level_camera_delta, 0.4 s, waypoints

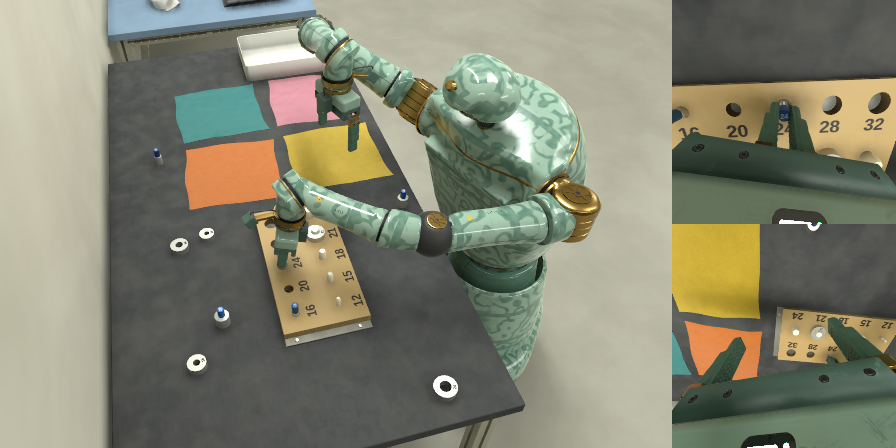R 5 844 1108, 0 100 0, 57 0 -82, 110. L -120 1027 881, -17 99 0, -1 -1 100, 14. Base. Camera 1078, 0 72 69, 100 0 0

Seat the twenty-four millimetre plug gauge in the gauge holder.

R500500500500500500500 L500501500500500500540 B500500500
